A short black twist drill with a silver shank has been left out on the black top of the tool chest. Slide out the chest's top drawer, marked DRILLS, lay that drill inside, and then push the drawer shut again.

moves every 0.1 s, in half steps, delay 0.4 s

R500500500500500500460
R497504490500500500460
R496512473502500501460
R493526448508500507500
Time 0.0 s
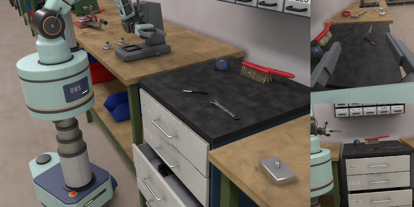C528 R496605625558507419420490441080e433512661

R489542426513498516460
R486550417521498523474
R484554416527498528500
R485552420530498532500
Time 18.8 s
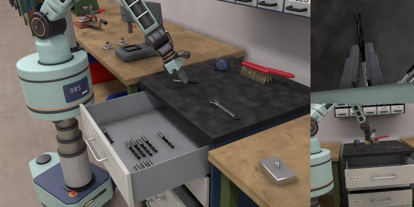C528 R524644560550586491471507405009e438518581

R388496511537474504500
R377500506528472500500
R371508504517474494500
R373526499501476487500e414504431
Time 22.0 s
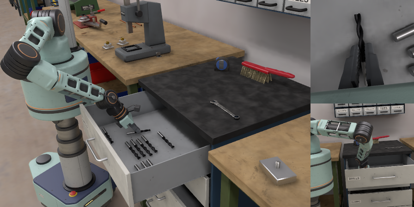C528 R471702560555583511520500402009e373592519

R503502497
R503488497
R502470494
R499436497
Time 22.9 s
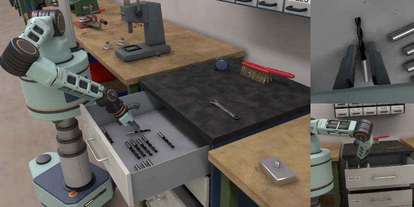C528 R471697560555583511520500402019e373587519

R437404459501500496500
R418426448
R404454438501500496500
R398476431
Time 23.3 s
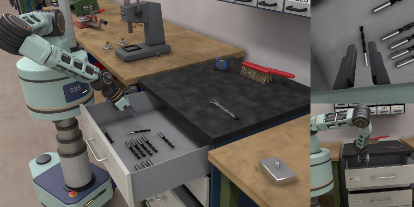C528 R468676558555583511519500402019e371565520

R393490429501498496500
R392496426
R391500428501500496500
R394504427500500496500
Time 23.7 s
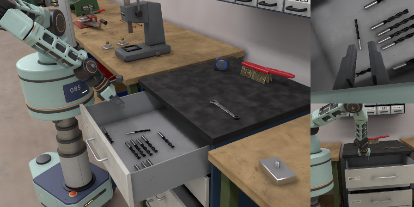C528 R455662550557582511519500402019e359543527

R400516432
R411530438501500498500
R438552456501500498500
R468570472
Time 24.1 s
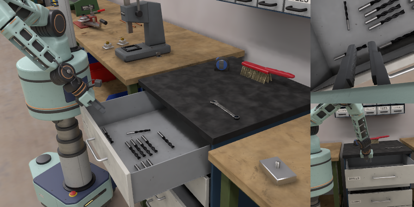C528 R437661537558580512520500402019e348534533

R495570491
R510560502
R510536506
R507518503
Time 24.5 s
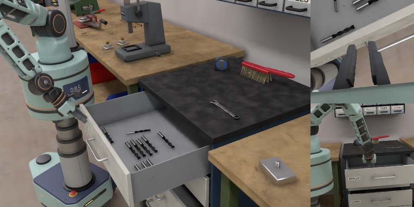C528 R421665526560579512520500402019e340536535

R502504501
hold
hold
R510500506
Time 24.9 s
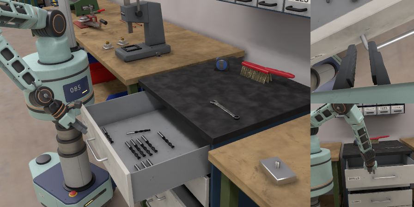C528 R421676526560579512520500402019e339547530

R523498512
R539498520
R549500524
R563500532
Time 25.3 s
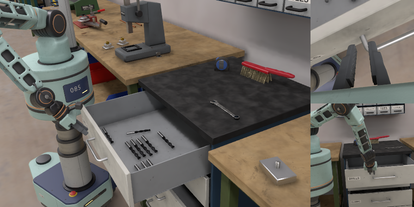C528 R421677526560579512520500402019e339548530

R582500542
R596498550
R605498555501500498500
R611498557
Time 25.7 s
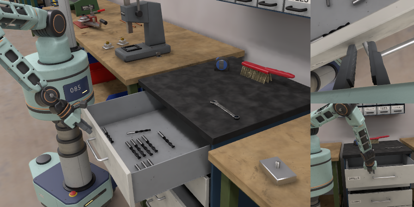C528 R426677528560579512520500402018e341549529

R612498558
R612498558
R612498558
R614496559
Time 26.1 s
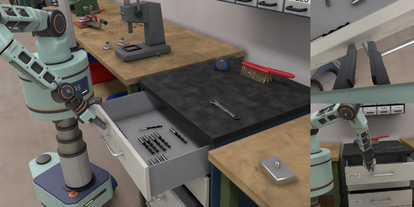C528 R441677535560579512520500402018e347555525

R612496558
R604496557
R599498555
R587498546
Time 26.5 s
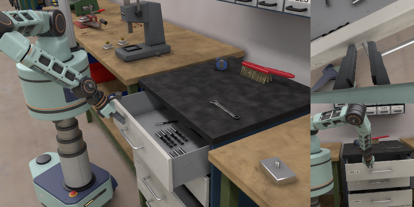C528 R460677545560579512520500402019e358563521

R571498537
R553498528
R539498520
R530498516
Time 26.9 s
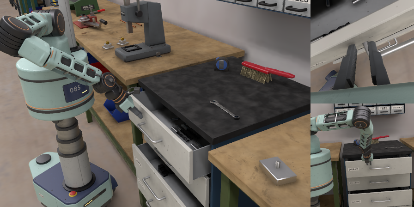C528 R478677554560579512519500402018e373570520

R524498514
R517498511
hold
hold
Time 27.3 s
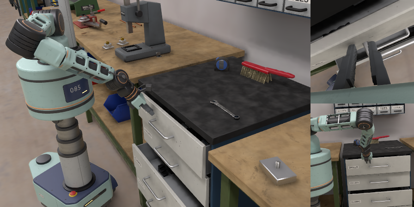C528 R488677559560579512520500402019e383573520

R493490495500500500540
R478478489500500500540
R457462478500500500540
R439450469500500500540e436438503
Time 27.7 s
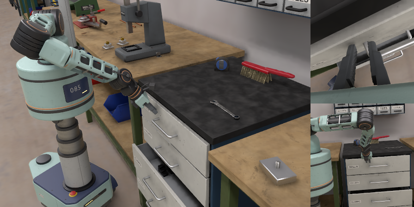C528 R491677561560579512520500402018e386573520

R432444466500500500540e431426507
R432444466500500500540e435420513
R444452473500500500524e453426516
R458466481e466442514
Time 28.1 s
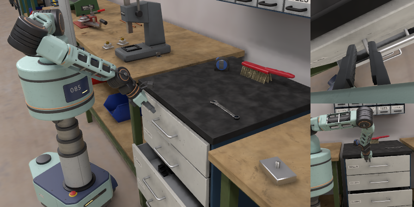C528 R488674559560579512520500402019e383569520

R476480490e486466509
Re494484504
hold
hold
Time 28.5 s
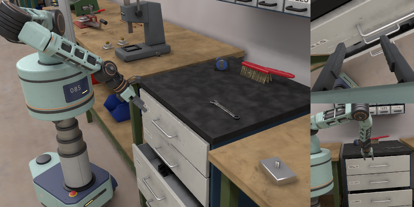C528 R477664553560579512520500402059e372556522

hold
hold
hold
hold
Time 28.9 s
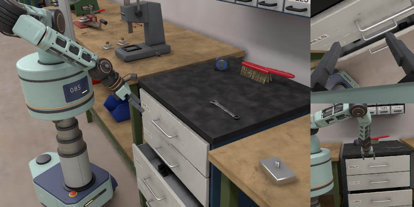C528 R474662552560579512520500402080e370552523

hold
hold
hold
hold
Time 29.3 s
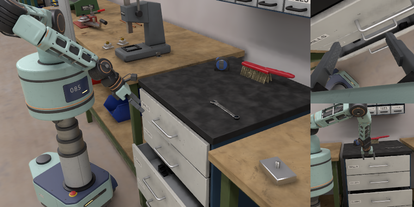C528 R474662552560579512520500402080e370552523

hold
hold
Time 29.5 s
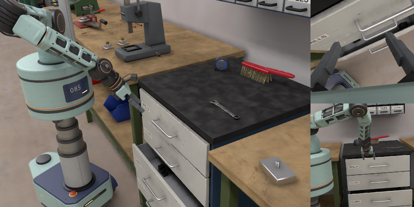C528 R474662552560579512520500402080e370552523

hold
hold
hold
hold
hold
hold
hold
hold
R500500500
R501500498
hold
hold
hold
hold
hold
hold
hold
hold
hold
hold
hold
hold
hold
hold
hold
hold
hold
hold
R501498503
hold
hold
hold
hold
R498500499
hold
hold
hold
hold
hold
hold
hold
hold
hold
hold
hold
hold
hold
hold
hold
hold
hold
hold
hold
hold
hold
hold
hold
hold
hold
hold
R499498502
hold
hold
R500500500
hold
hold
hold
hold
hold
hold
hold
hold
hold
hold
hold
hold
R500500500
R502500501
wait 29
R497498501
hold
hold
R498498499
hold
hold
hold
hold
hold
hold
hold
hold
hold
hold
hold
hold
hold
hold
hold
hold
R499500502
hold
hold
hold
R502498501
hold
R500498500
done
